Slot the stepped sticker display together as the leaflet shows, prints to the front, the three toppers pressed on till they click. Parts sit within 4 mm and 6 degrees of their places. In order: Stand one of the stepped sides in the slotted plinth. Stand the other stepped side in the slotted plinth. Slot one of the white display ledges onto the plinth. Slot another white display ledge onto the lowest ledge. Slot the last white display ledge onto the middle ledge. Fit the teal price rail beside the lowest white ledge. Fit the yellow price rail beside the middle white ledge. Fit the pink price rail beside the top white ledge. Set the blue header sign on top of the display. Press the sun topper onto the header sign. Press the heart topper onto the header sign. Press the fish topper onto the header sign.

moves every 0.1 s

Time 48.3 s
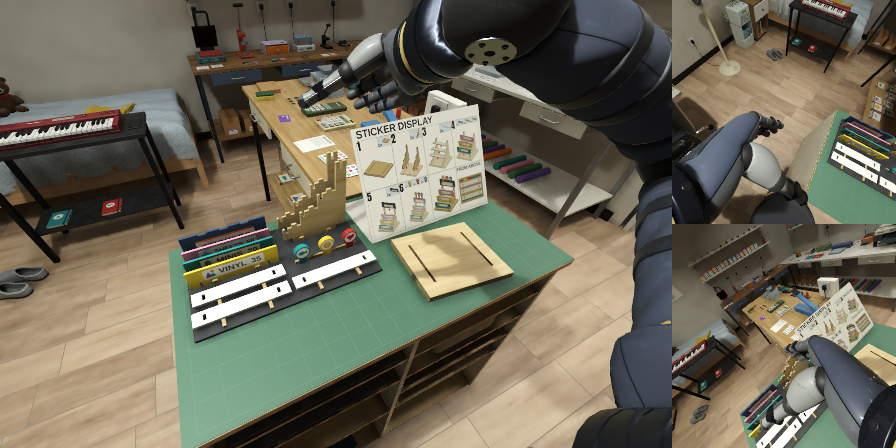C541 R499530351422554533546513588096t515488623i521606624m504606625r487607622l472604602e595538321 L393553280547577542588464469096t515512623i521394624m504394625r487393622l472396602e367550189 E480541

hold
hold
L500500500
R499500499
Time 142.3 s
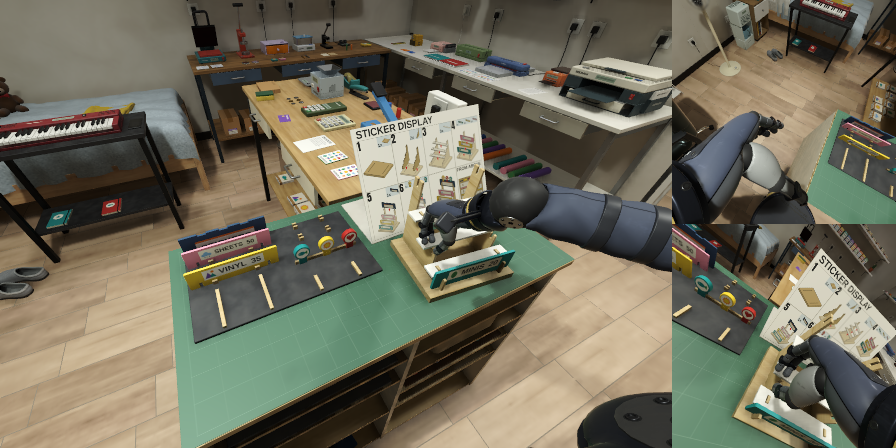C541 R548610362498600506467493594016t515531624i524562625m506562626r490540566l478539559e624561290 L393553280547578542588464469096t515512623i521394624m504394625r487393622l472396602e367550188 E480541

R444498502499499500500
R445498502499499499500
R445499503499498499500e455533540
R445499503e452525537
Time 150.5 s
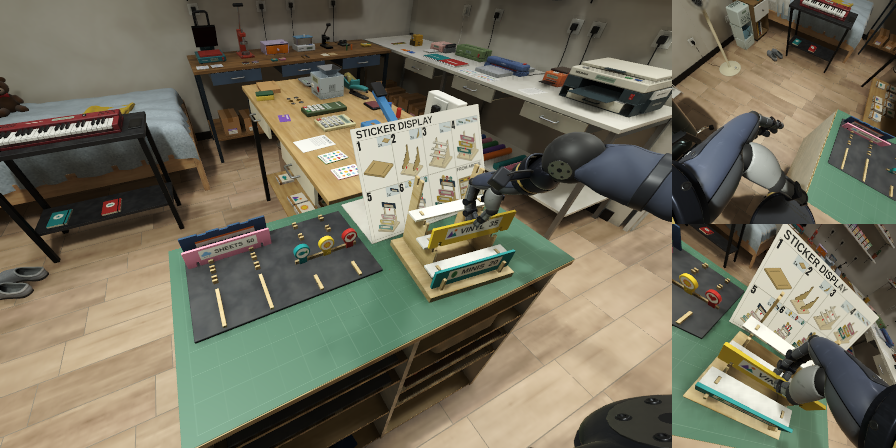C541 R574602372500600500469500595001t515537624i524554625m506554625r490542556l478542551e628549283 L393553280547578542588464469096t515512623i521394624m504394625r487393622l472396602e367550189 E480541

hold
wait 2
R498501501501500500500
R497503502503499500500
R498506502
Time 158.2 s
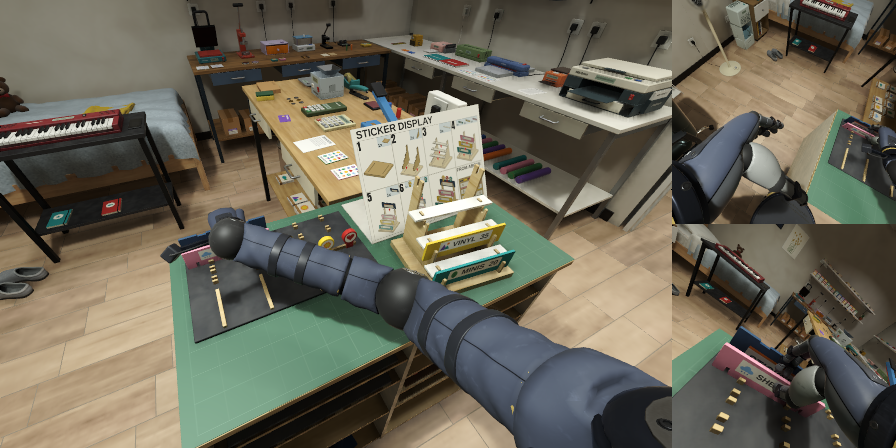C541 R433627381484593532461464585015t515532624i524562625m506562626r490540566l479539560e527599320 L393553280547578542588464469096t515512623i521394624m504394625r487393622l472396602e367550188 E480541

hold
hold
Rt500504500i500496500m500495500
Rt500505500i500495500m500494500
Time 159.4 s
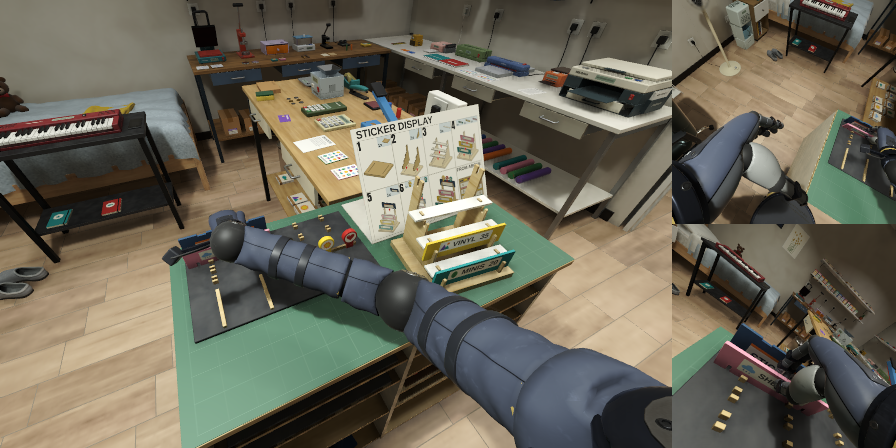C541 R433628381484593532461464585002t515538624i523554626m506554626r490540564l479539558e527600319 L393553280547578542588464469096t515512623i521394624m504394625r487393622l472396602e367550188 E480541

Ri499494497r500500497l501501497
Rt502514495i499493497r500500497
Rr500500497l500500498
Rr500500497l500500498
hold
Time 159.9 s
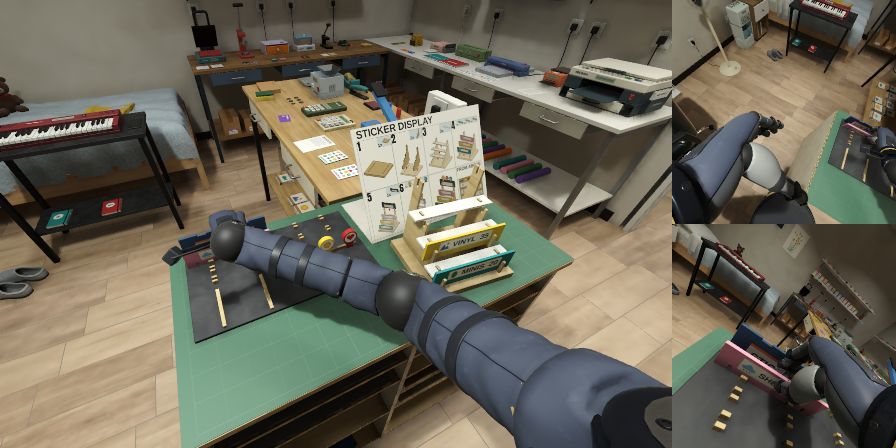C541 R433628381485593532461464585001t515538624i524554625m506554626r490540560l479539554e527600320 L393553280547577542588464469096t515512623i521394624m504394625r487393622l472396602e367550188 E480541

R500498500499500500500r500501497l500501498
R500488501496500498500
R500476501493500496500
R499463501488500494500t501514495r499501499l500501499
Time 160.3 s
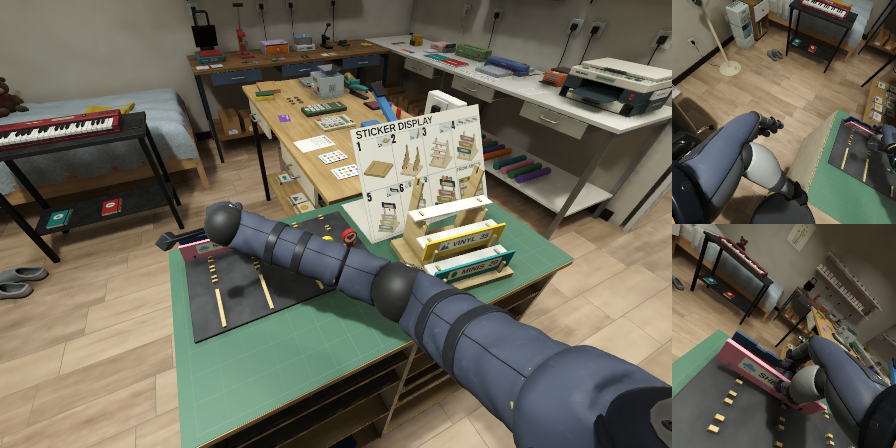C541 R433621381488596525460473587001t515538624i524554625m506554626r490541557l479540552e525596321 L393553280547578542588464469096t515512623i521394624m504394625r487393622l472396602e367550188 E480541

R501454500485500493500e482461514
R507449496485500493500
R515450492487501493500r500501499l500501499
R524456485490501495500
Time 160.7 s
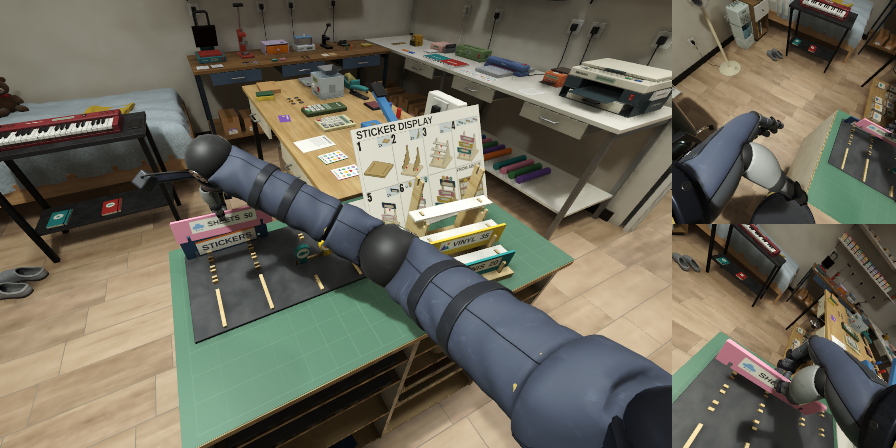C541 R438600378498600504459495591001t515538624i524554625m506554626r490542556l478542551e521581326 L394553280547577542588464469096t515512623i521394624m504394625r487393622l472396602e367550188 E480541

R533462481494501497500
R540469479497502498500e531494513
R545475479499503499500e542488516
R549482483e548489514
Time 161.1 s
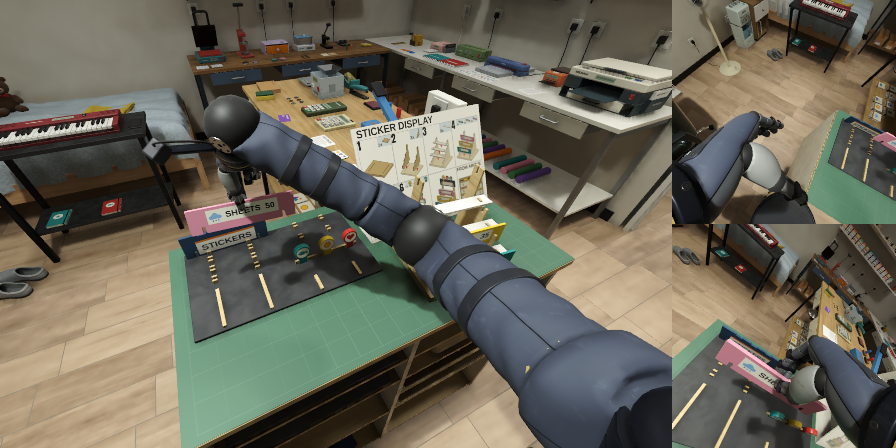C541 R455587369500600501461499592001t515538624i524554625m506554626r490542556l478542551e533577332 L393553280547577542588464469096t515512623i521394624m504394625r487393622l472396602e367550188 E480541

R552487487499502500500e548494509
R554492493
R555497499
R556502504499501499500
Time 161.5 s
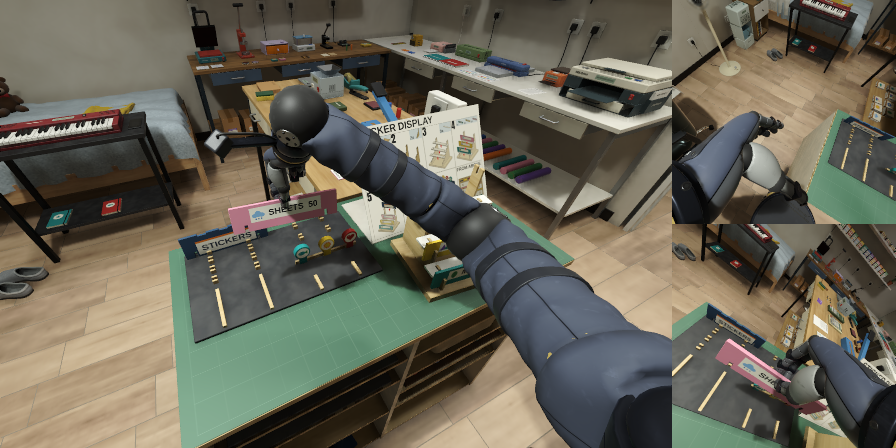C541 R478584366500600500462500593001t515538624i524554625m506554626r490542556l478542551e554577334 L393553280547577542588464468096t515512623i521394624m504394625r487393622l472396602e367550188 E480541

R556503506500502499500
R555503506
R555503506500501500500
R555503506
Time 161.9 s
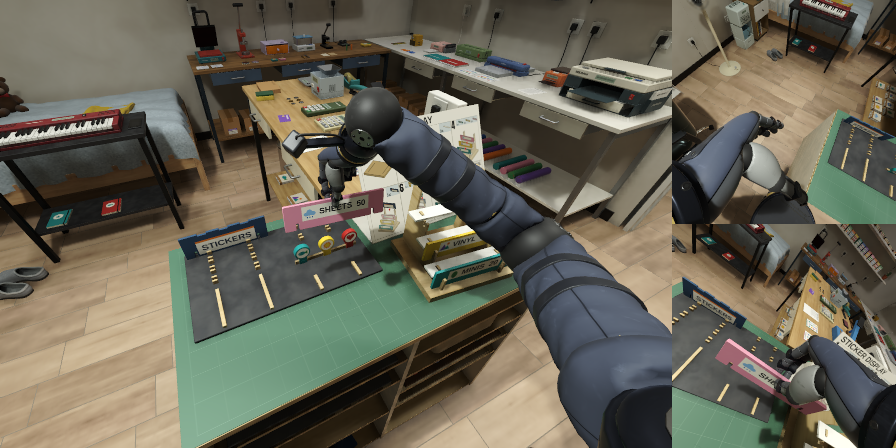C541 R502586369500600501464499593001t515538624i524554625m506554626r490542556l478542551e575580329 L393553280547577542588464468096t515512623i521394624m504394625r487393622l472396602e367550188 E480541

R554502506499501500500
R554502506
R554502506500501500500e545493476
R555503506500501499500e545490473
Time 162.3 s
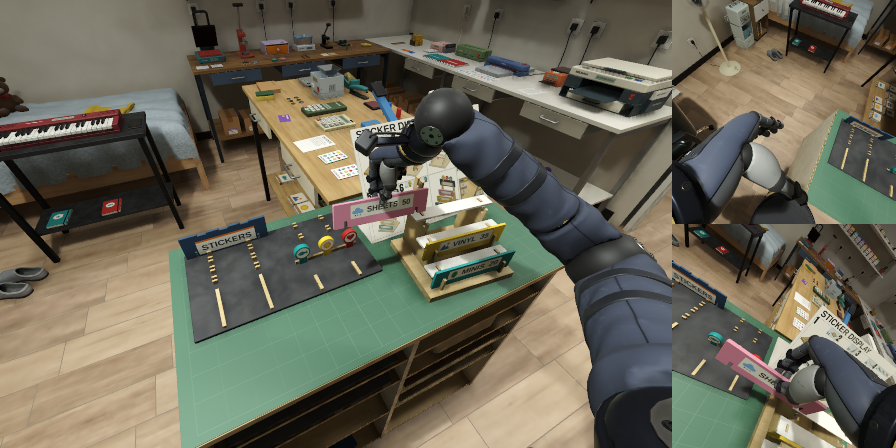C541 R525587371500600500466500594001t515538624i524554625m506554626r490542556l478542551e595579319 L393553280547577542588464468096t515512623i521394624m504394625r487393622l472396602e367550188 E480541

R555502506500501499500e542490471
R554502506500501500500e538492469
R554502506500501500500
R554503506500502500500
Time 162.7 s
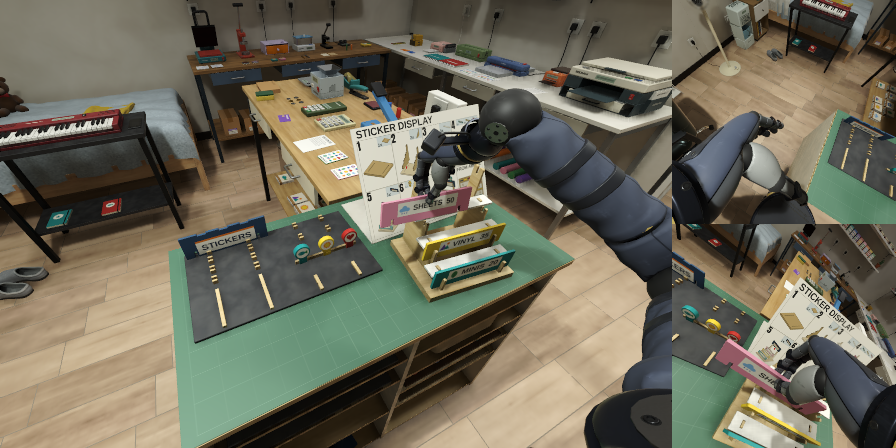C541 R549588374500600500467500594001t515538624i524554625m506554626r490542556l478542551e612574306 L393553280547577542588464468096t515512623i521394624m504394625r487393622l472396602e367550188 E480541

R554503507
R551504510
R545505513500501500500
R527507516
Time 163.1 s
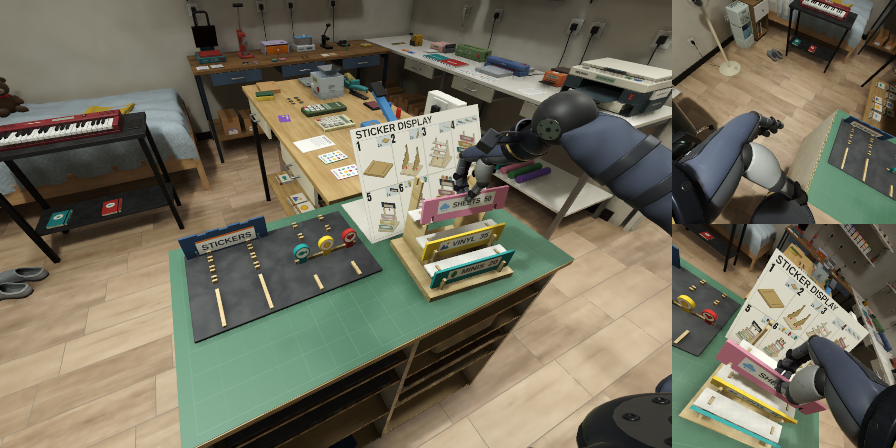C541 R570590378500600500469500595001t515538624i524554625m506554626r490542556l478542551e622565294 L393553280547577542588464468096t515512623i521394624m504394625r487393622l472396602e367550189 E480541

R510507518
R500506514
R498503508
R498501503
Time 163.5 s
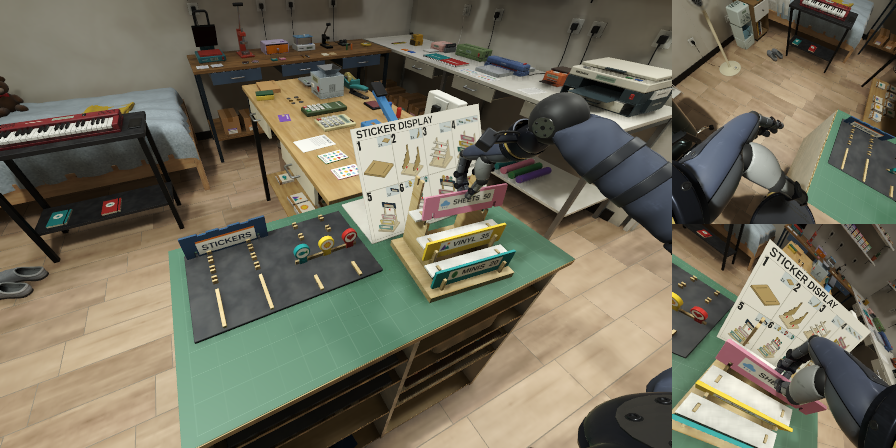C541 R570592383500600500469500595001t515538624i524554625m506554626r490542556l478542551e620568296 L393553280547578542588464469096t515512623i521394624m504394625r487393622l472396602e367550188 E480541

hold
hold
hold
hold
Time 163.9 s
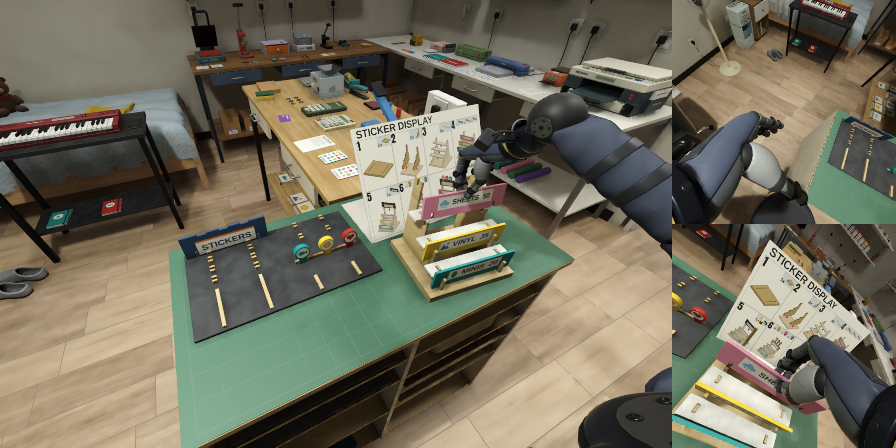C541 R570592383500600500469500595001t515538624i524554625m506554626r490542556l478542551e620569297 L393553280547578542588464469096t515512623i521394624m504394625r487393622l472396602e367550188 E480541

R500501500502500500500t500514496i499494498r500501500
R500501500504500500500
R500501499505500501500
R499501499505499501500
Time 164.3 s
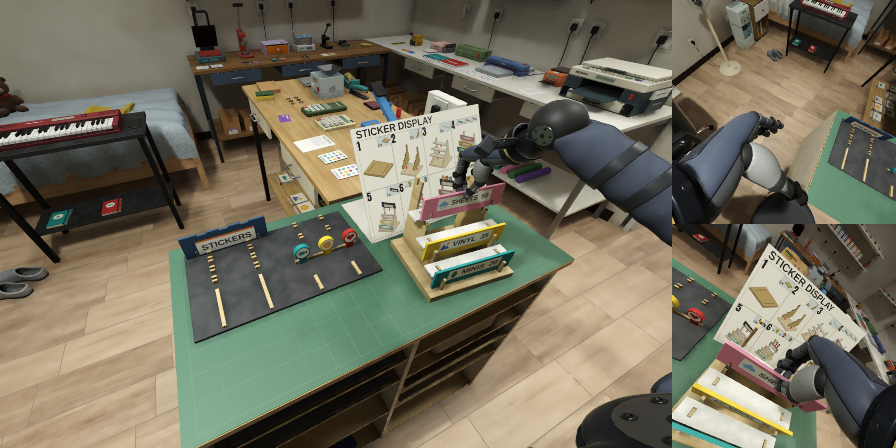C541 R570593384499600506469494595001t514538625i524554625m506554626r490543556l478542551e621567294 L393553280547578542588464469096t515512623i521394624m504394625r487393622l472396602e367550188 E480541

R499501500505499501500
R499501500505499501500
R499501500505500500500
R499502500505500501500
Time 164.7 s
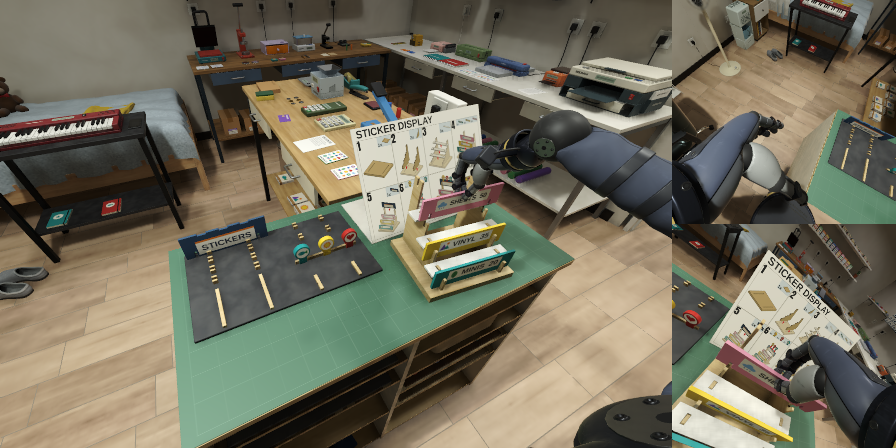C541 R569593384499599513468487594001t514538625i524554625m506554626r490543556l478542551e624563291 L393553280547578542588464469096t515512623i521394624m504394625r487393622l472396602e367550188 E480541

R499502500505500501500
R499502500505500501500
R499504500
R500506499
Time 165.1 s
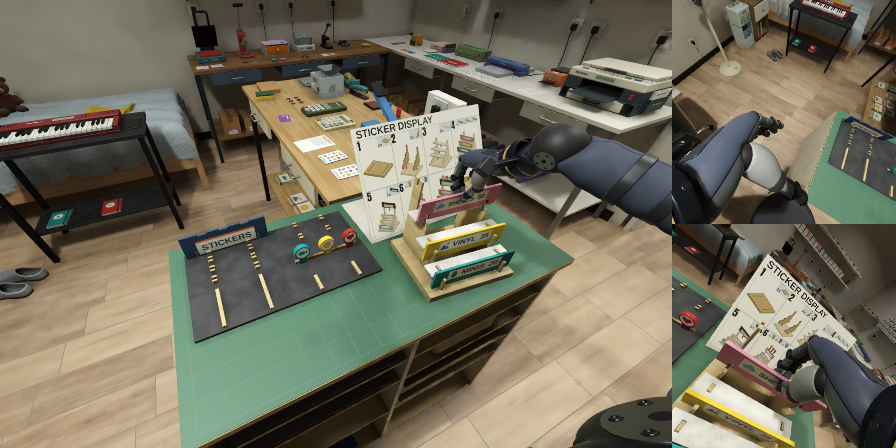C541 R569595384498598519468481593001t514538625i524554625m506554626r490543556l478542551e626559288 L393553280547578542588464469096t515512623i521394624m504394625r487393622l472396602e367550188 E480541

R500508500
R500511500
R500514501
R500514502
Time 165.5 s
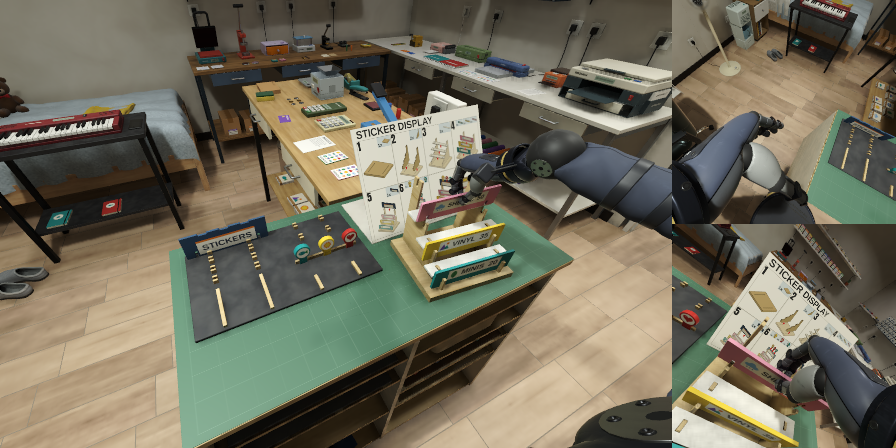C541 R569597385497598519468481593001t513538624i524554625m506554626r490543556l478542551e626559288 L393553280547577542588464468096t515512623i521394624m504394625r487393622l472396602e367550189 E480541

R501513502
R501511501
R501510500t503514495
R500510500
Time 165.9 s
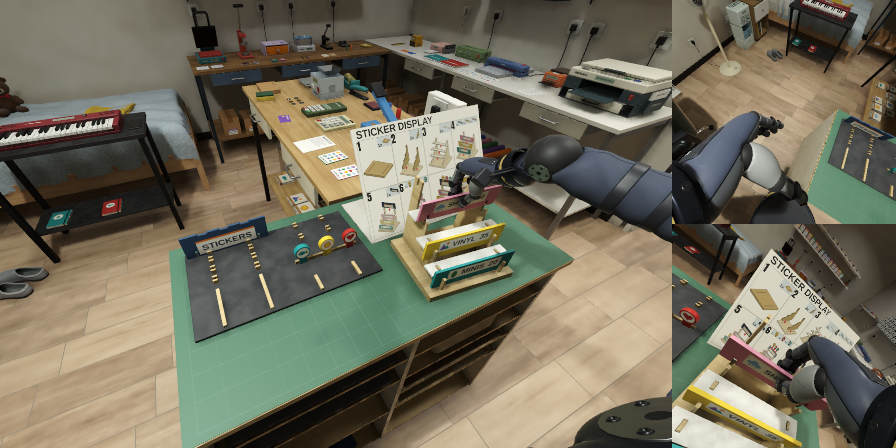C541 R569599385498598519468481593001t513538624i524554625m506554626r490543556l478542551e626559288 L393553280547577542588464468096t515512623i521394624m504394625r487393622l472396602e367550189 E480541

R500510501
hold
hold
hold
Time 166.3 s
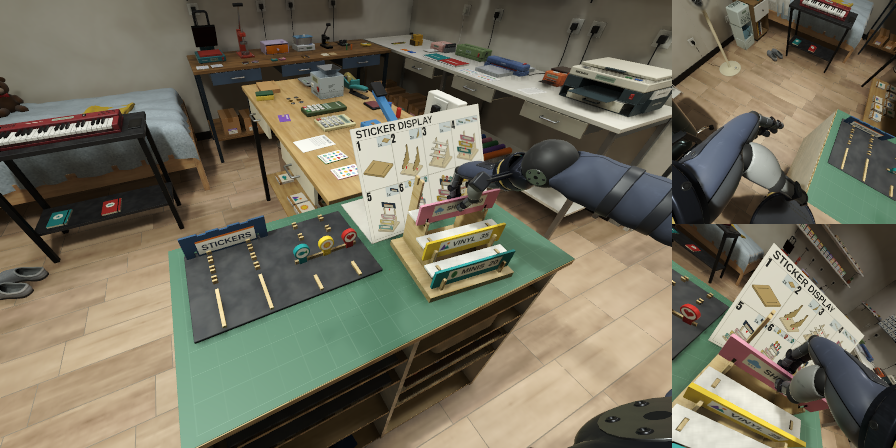C541 R569601384498598518468482593001t513538624i524554625m506555626r490543556l478542551e626560288 L393553280547578542588464469096t515512623i521394624m504394625r487393622l472396602e367550188 E480541

hold
hold
R501502501
R500504500
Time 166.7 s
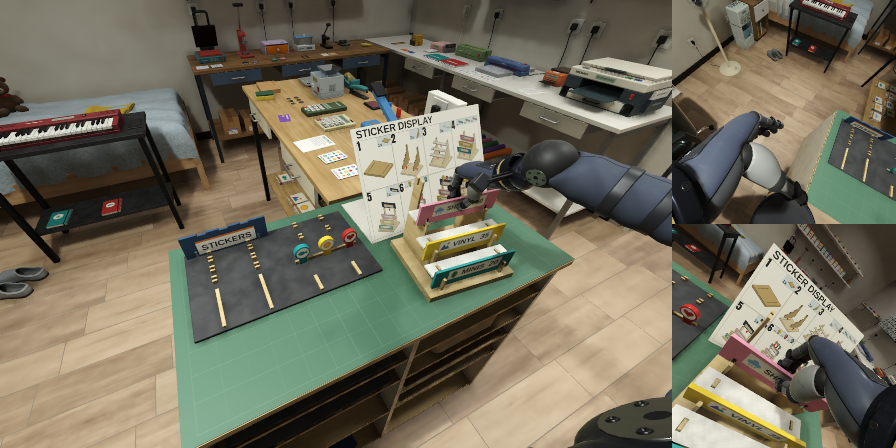C541 R569602384498598518468482593001t513538624i524554625m506555626r490543556l478542551e626560288 L393553280547578542588464469096t515512623i521394624m504394625r487393622l472396602e367550188 E480541

hold
hold
Rt504514495i498493497
hold
hold
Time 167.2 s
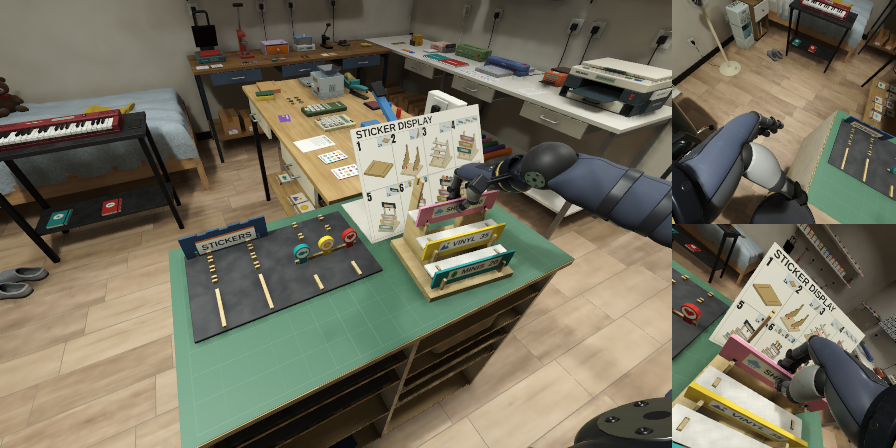C541 R569602384498598519468482593001t514538624i524555625m506555626r490543556l478542551e626560288 L393553280547578542588464469096t515512623i521394624m504394625r487393622l472396602e367550188 E480541

R500501500499500499500
R500501500498501498500
R500502501
R500503500
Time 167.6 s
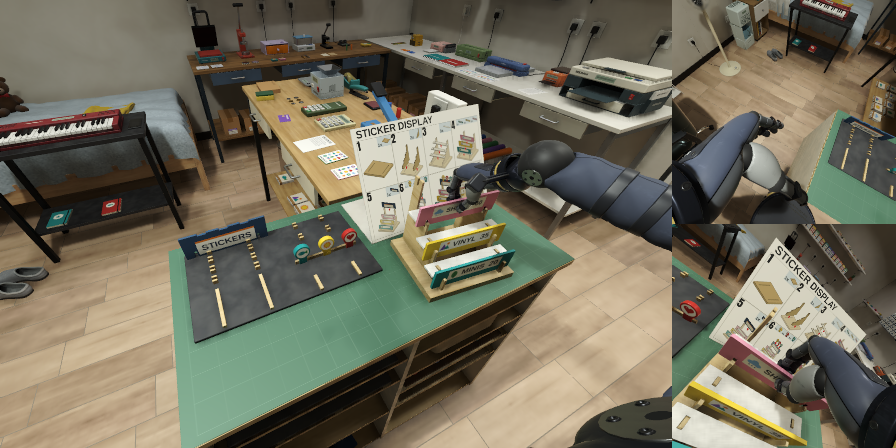C541 R569603384499599517468484593001t514538624i524554625m506555626r490543556l478542551e625562289 L393553280547578542588464469096t515512623i521394624m504394625r487393622l472396602e367550188 E480541

R500504499
R500503499
R500503499
R500503500
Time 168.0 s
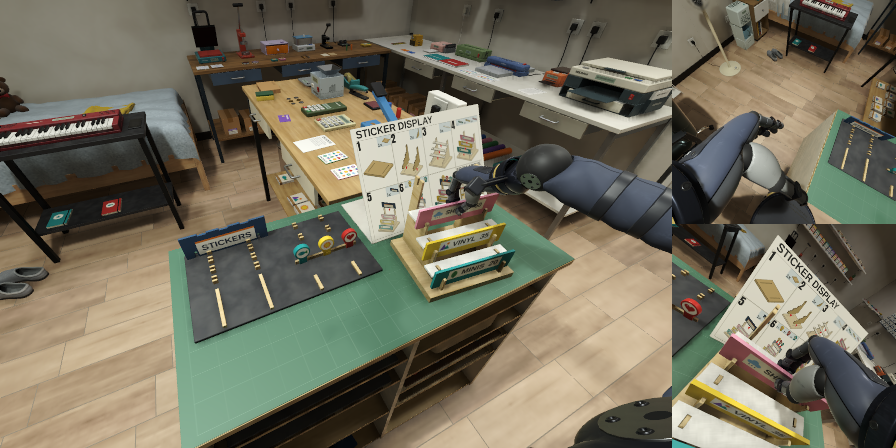C541 R569604384499599517468484593001t514538624i524555625m506555626r490543556l478542551e625562289 L393553280547578542588464469096t515512623i521394624m504394625r487393622l472396602e367550188 E480541

hold
hold
R500506500
R500511500t503511496i499495498m500494497
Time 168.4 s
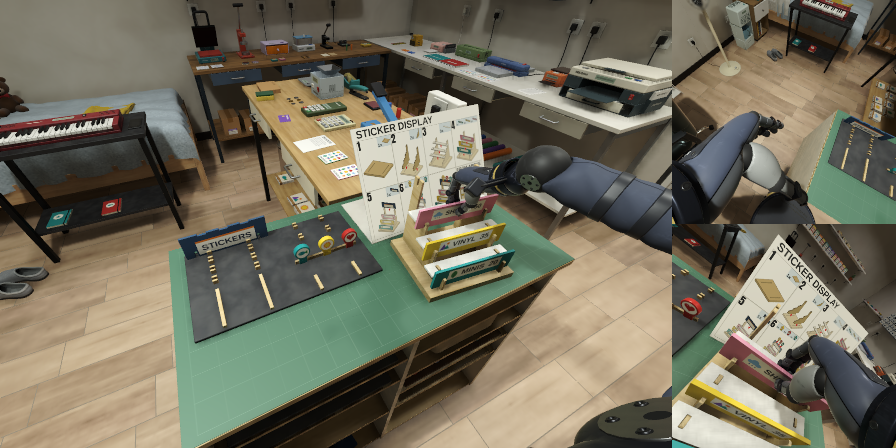C541 R569605384499598517468483593001t514538624i524554625m506554626r490543556l478542551e625562289 L393553280547577542588464468096t515512623i521394624m504394625r487393622l472396602e367550189 E480541

R500511500t501504499i500498500m500498500
Rt500499500i500501500m500501500
Rt500498500i500503500m500503500
Rt500498500i500505500m500505500
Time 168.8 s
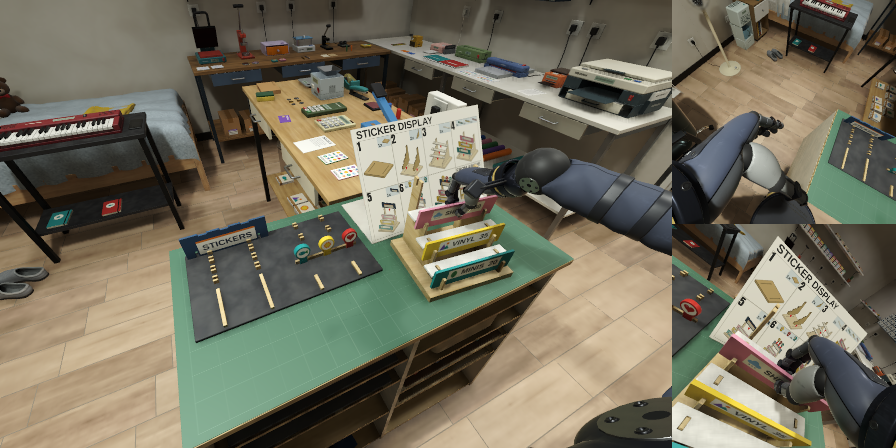C541 R569605385499598518468482593004t513535625i524554625m506554625r490543556l478542551e625562289 L394553280547577542588464468096t515512623i521394624m504394625r487393622l472396602e367550189 E480541

Rt501497500i500506501m500506501
Rt501496500i500509502m500509501r500498503l501498502
Rt501497500i500510502m500508501r500497504l500499502
Rt501499500i501511502m500507501r500498506l501498506
